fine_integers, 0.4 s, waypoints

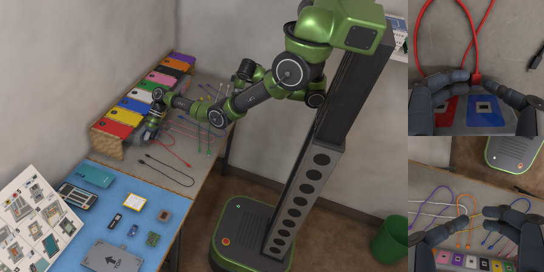R 330 -249 128, 7 -1 -100, -34 94 -3, 18, tips 0 -19 129, 12 17 130, -12 17 130. L 626 120 12, 7 3 -100, 7 100 3, 19, tips 0 19 130, 12 -18 131, -12 -18 131. Base. Camera 98 1071 1063, 20 -71 -68, -93 -35 9
33034,-24915,12757,-5386,30237,-281,1848,0,-1861,12940,1152,1706,13031,-1151,1689,13032,62601,11980,1201,1098,30717,479,1903,0,1852,12975,1151,-1767,13109,-1152,-1754,13096,0,0,0

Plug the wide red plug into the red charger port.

33044,-24914,12751,-5387,30242,-282,1873,0,-1900,12951,1151,1718,13104,-1151,1718,13104,62612,11897,482,1180,30704,472,1922,0,1886,12957,1151,-1770,13100,-1152,-1763,13089,-3,4,0
